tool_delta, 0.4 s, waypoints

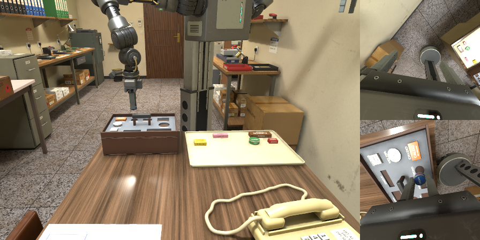R -207 326 985, 0 100 0, -5 0 100, 29. L 817 -78 1255, 0 100 0, -80 0 -60, 110. Base. Camera 489, 0 37 93, 100 0 0

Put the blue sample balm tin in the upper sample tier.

R500499542500500500492 L501500500 B500500500
